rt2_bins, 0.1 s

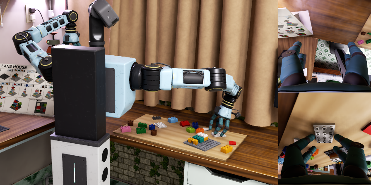R 455 -465 784, -18 29 -94, -85 -53 0, 47, tips 19 -32 131, 19 31 131, -19 31 131, -19 -31 131. L 452 349 1106, 0 0 -100, 0 -100 0, 112, tips 19 66 131, 19 -66 131, -19 -66 131, -19 66 131. Base. Camera -1283 -651 1453, 91 32 -27, 33 -94 1

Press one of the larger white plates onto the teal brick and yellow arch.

0 128 128 128 128 128 128 198 128 133 128 128 123 128 128 123 128 128 133 128 128 128 128 128 128 128 0 128 128 128 128 128 128 128 128 128 128 128 128 128 128 128
